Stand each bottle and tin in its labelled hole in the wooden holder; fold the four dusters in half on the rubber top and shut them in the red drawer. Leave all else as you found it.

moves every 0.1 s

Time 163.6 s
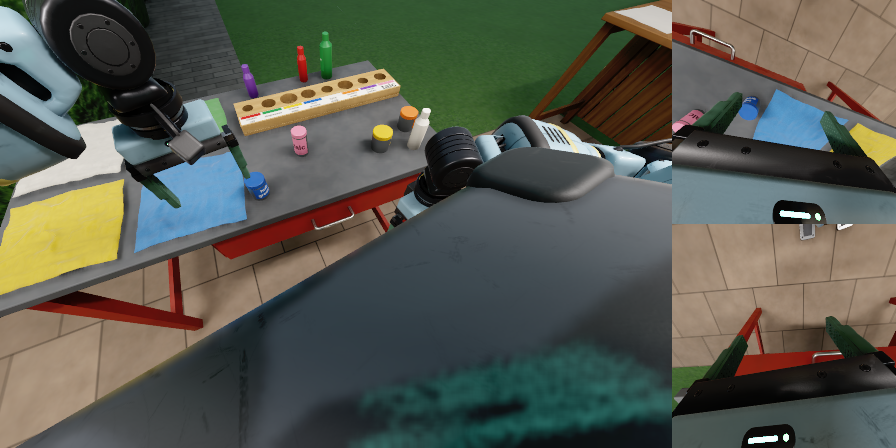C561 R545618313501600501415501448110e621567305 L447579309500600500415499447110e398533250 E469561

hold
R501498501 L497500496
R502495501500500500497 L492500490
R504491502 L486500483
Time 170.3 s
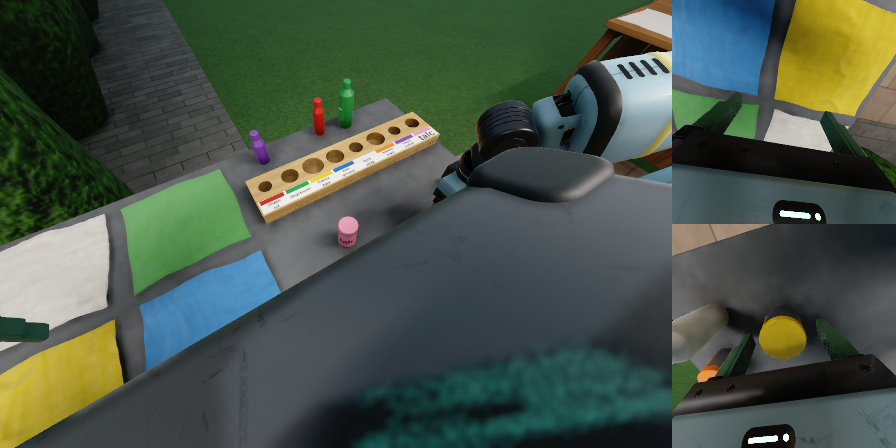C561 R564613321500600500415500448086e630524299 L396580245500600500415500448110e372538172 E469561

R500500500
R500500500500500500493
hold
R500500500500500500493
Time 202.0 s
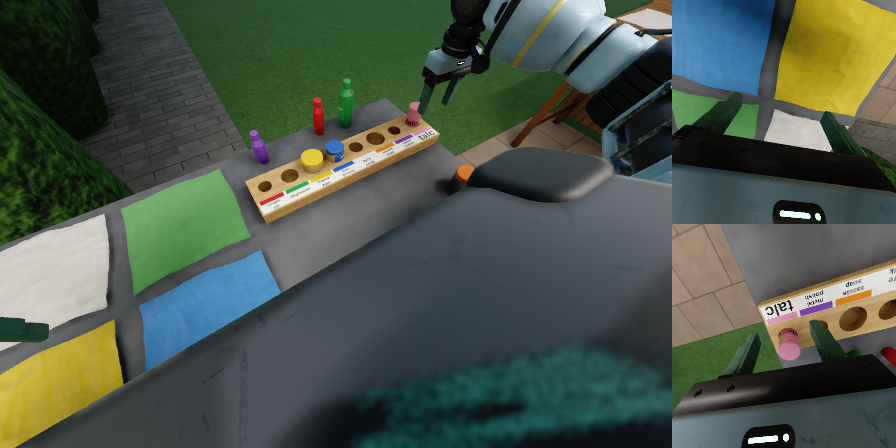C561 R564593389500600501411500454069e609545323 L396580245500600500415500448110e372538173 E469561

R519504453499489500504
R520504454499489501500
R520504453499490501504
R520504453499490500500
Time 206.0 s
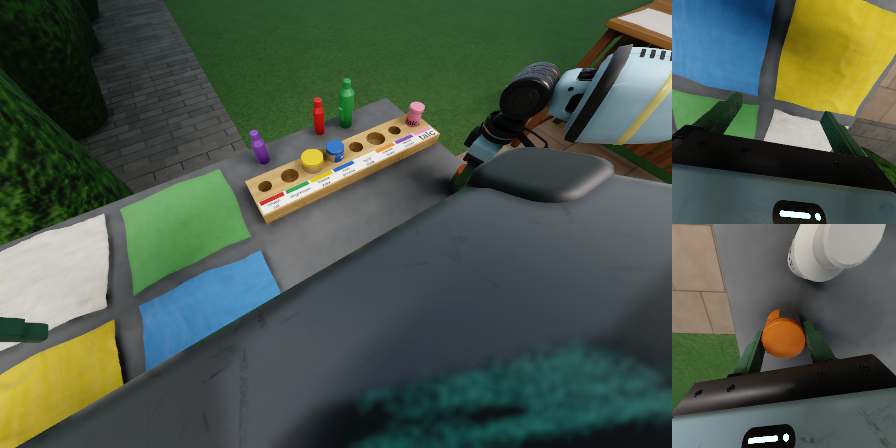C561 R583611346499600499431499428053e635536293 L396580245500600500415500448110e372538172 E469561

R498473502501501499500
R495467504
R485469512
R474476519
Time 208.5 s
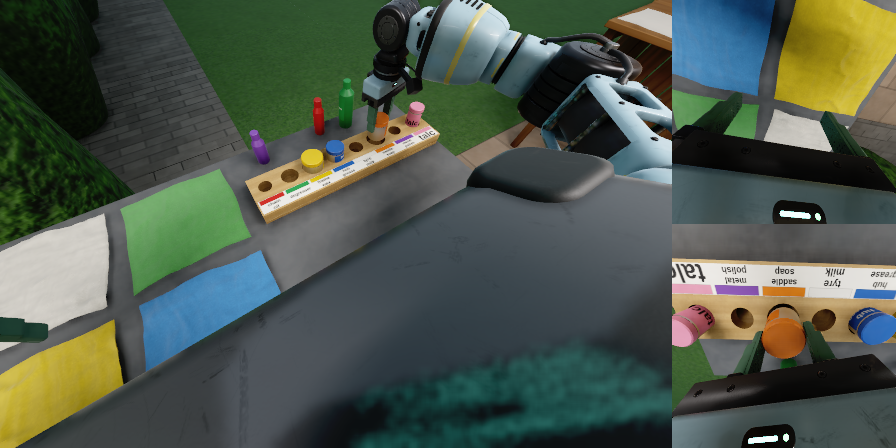C561 R529602384500600500430500428053e587549333 L396580245500600500415500448110e372538172 E469561

R500503500
R500503500
R500504500
R500505500
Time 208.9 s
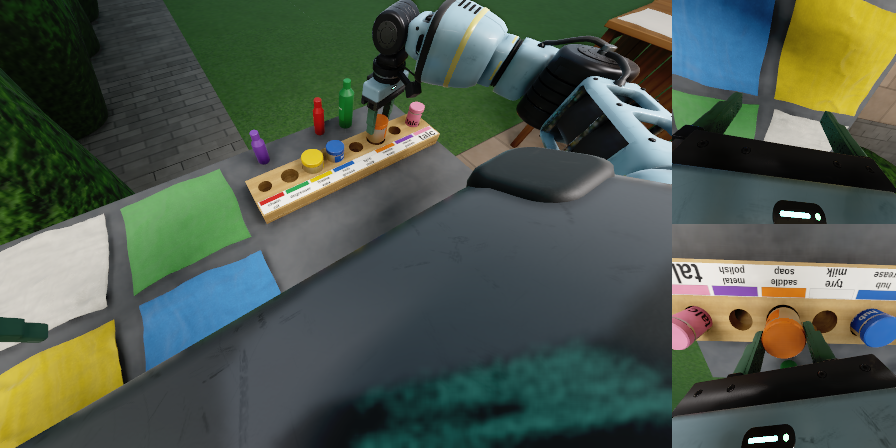C561 R529604384500600500430500428053e587550333 L396580245500600500415500448110e372538172 E469561

R500506500
R500506500
R500505500
R500505500
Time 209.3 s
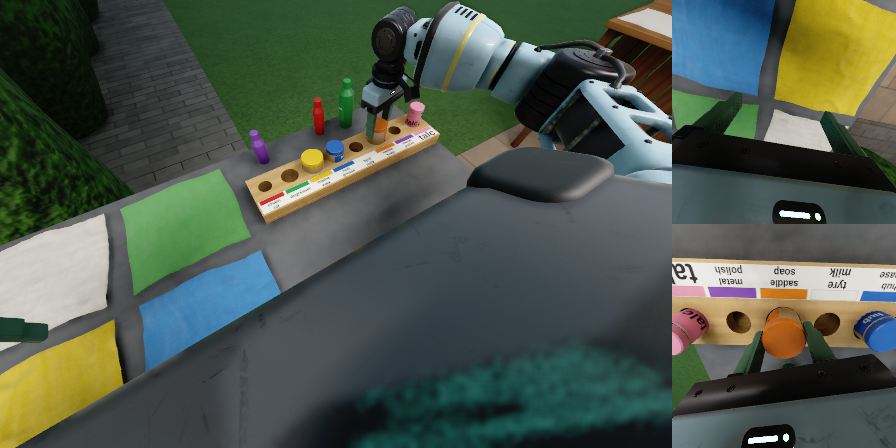C561 R529606384500600500430500428053e587551333 L396580245500600500415500448110e372538172 E469561

R500505500
R500505500
R500505500
R500505499
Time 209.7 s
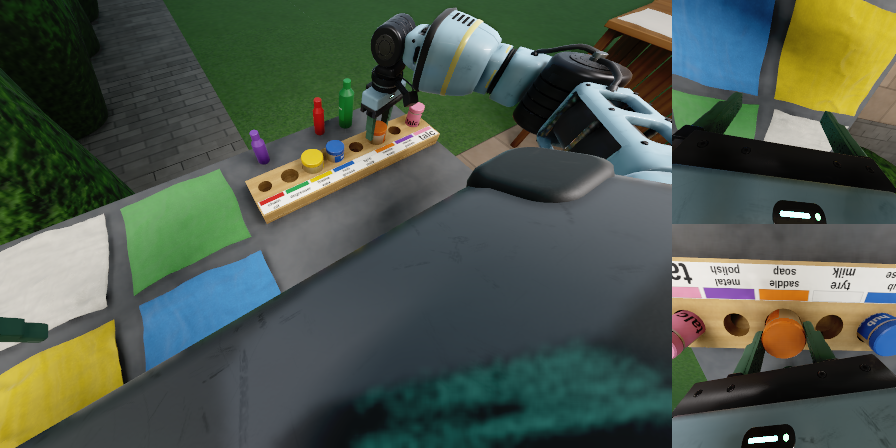C561 R529608384500600500430500428053e587552333 L396580245500600500415500448110e372538172 E469561

R500506499
R500506500
R500505500
R500505500
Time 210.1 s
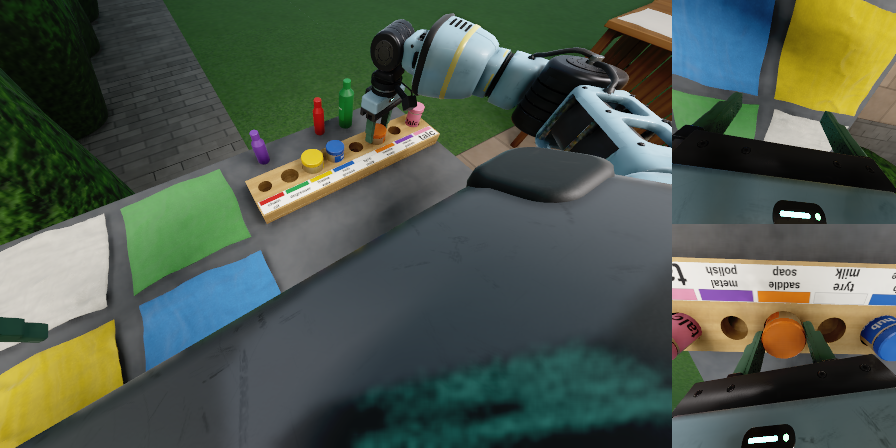C561 R529611384500600500430500428053e587553333 L396580245500600500415500448110e372538172 E469561

R500507500
R500500500
hold
hold
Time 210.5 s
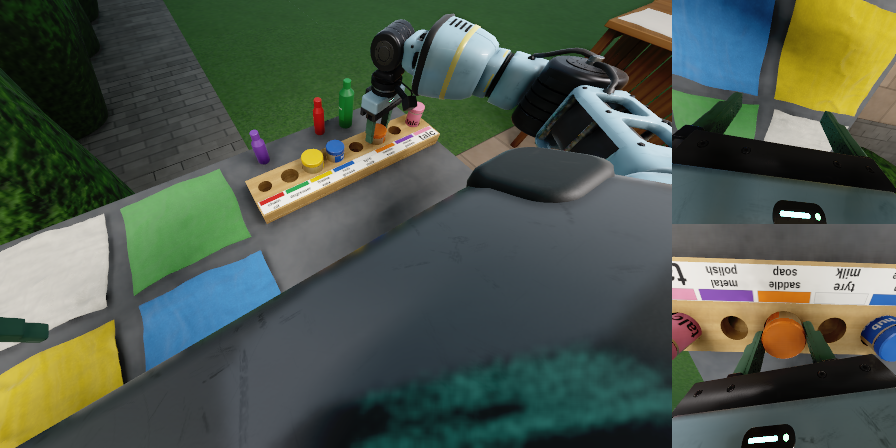C561 R529611384500600500430500428053e587553332 L396580245500600500415500448110e372538172 E469561

hold
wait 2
R499499500500500500516
hold
hold
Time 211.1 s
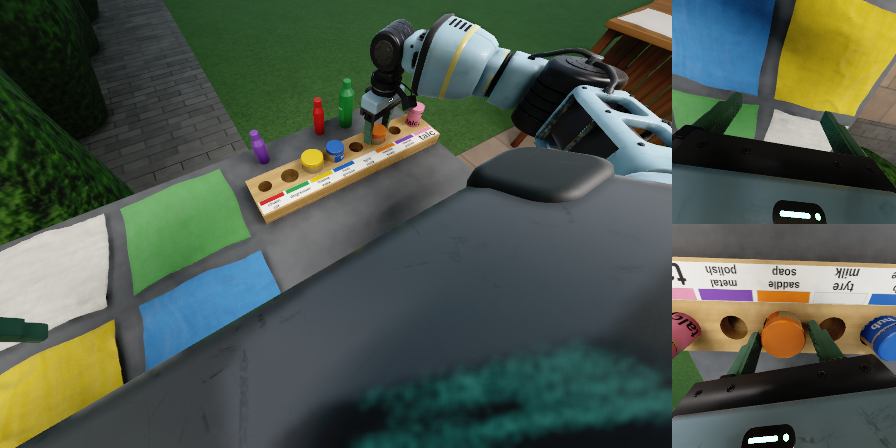C561 R529611384500600500430500428065e587553333 L396580245500600500415500448110e372538172 E469561

hold
R500497500
R500489500
R500479500
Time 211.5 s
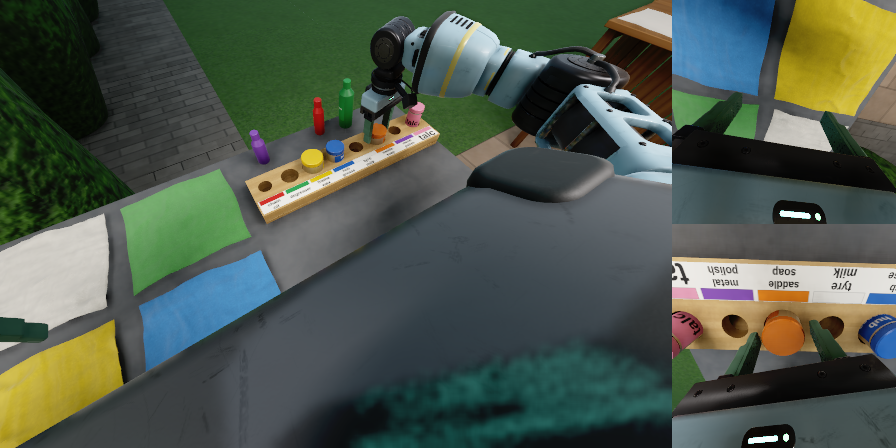C561 R529609384500600500430500428069e587552333 L396580245500600500415500448110e372538172 E469561

R501470500
R496467498
R485468495501500501500
R472475491502500502500
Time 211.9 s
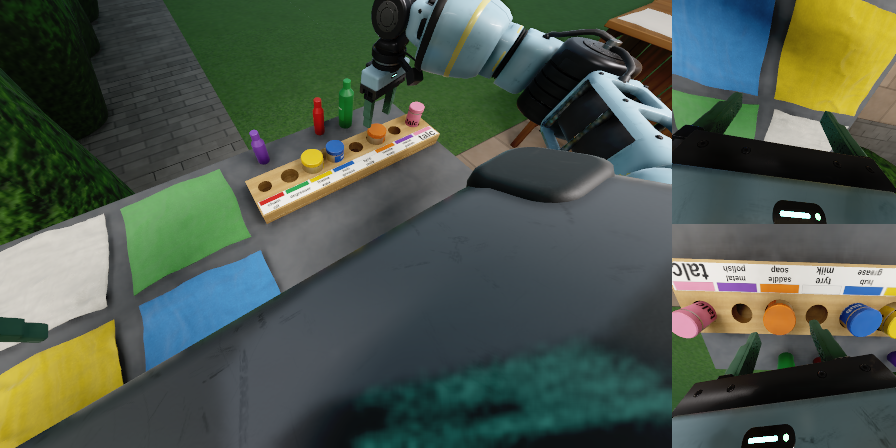C561 R526595383499600501430500428069e586548334 L396580245500600500415500448110e372538172 E469561

R462487487503500503500e485494505
R457495485503501503497
R457499484503501503500
R456499484503501504500
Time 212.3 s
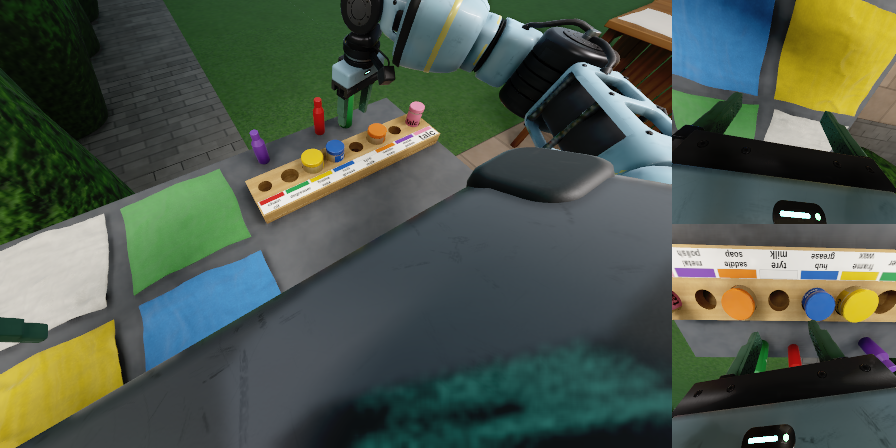C561 R508591376495600506430501429066e578546336 L396579245500600500415500448110e372538172 E469561

R455498485503501504500
R455498486503500504500
R456498488504500504500
R455499490504501504500e469499502
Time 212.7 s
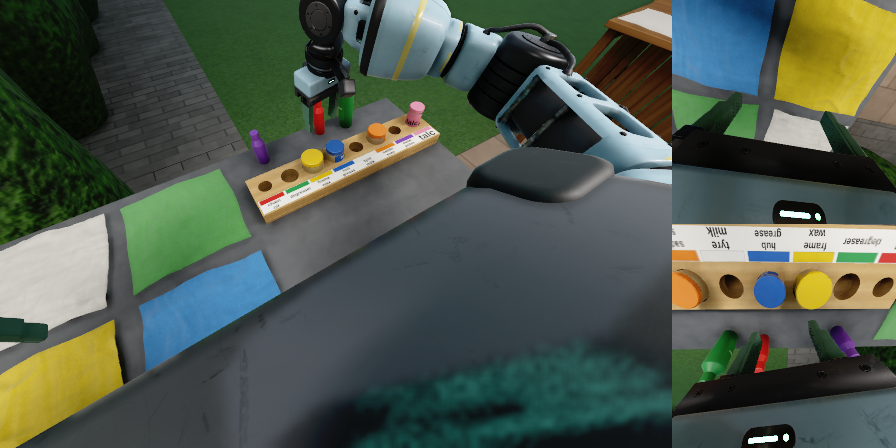C561 R489590370490599511429500430066e566548337 L396579245500600500415500448110e372538172 E469561

R453499494504501504500e464497501
R453499499503500504500
R453500502504500504500
R454500504504500504500
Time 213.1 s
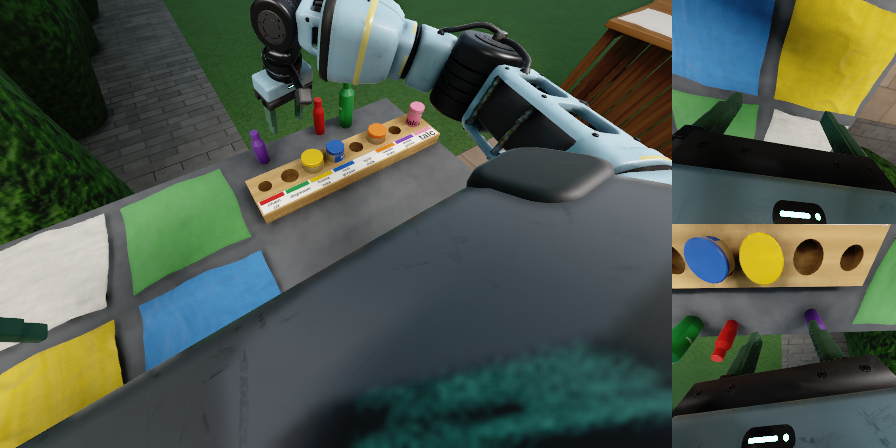C561 R470590369485598515428500430066e549547336 L396579245500600500415500448110e372538173 E469561

R453499506504500504500
R456501506504500504500
R464504505504500503500
R476508504503500502500
